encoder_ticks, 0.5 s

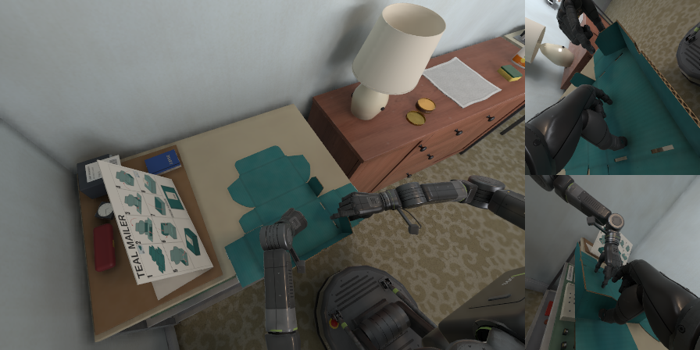R joints 53 22 -69 108 46 -30 8, 417 145 874, 19 55 -81, 27 77 58, 41, tips 15 8 124, 15 83 125, 6 44 75, -10 40 66, -22 39 60. L joints 43 63 -41 98 95 -65 -66, 474 300 818, 22 5 -97, -15 99 1, 49, tips 15 -3 124, 15 -91 126, 6 -43 74, -10 -40 66, -21 -39 60. Torso joints 243. Base. Camera 308 523 1629, 43 -25 -87, -45 -89 4
2652,2301,1260,3278,2571,1703,2138,41,15,8,124,15,83,125,6,44,75,-10,40,66,-22,39,60,2540,2759,1582,3161,3127,1314,1297,49,15,-3,124,15,-91,126,6,-43,74,-10,-40,66,-21,-39,60,243,0,0,2048

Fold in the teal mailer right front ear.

2601,2206,1266,3248,2471,1695,2164,35,14,13,125,15,83,125,6,44,75,-10,40,66,-21,39,60,2543,2755,1567,3159,3104,1301,1302,34,15,-3,124,21,-80,127,6,-43,74,-10,-40,66,-21,-39,60,242,0,0,2048
